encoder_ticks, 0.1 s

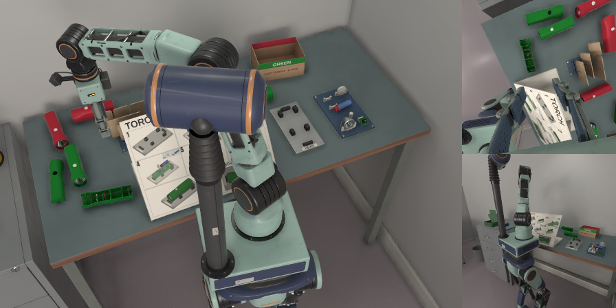R joints -28 17 30 86 -9 80 144, 327 373 316, 0 -1 -100, 100 8 0, 59. Torso joints 404. Base. Camera -670 190 1355, 61 -11 -79, -21 -98 -3
1731,2241,2393,3024,1947,2956,3686,59,404,0,0,2048

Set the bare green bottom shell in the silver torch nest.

1709,2271,2417,3083,1926,2871,3785,59,404,0,0,2048
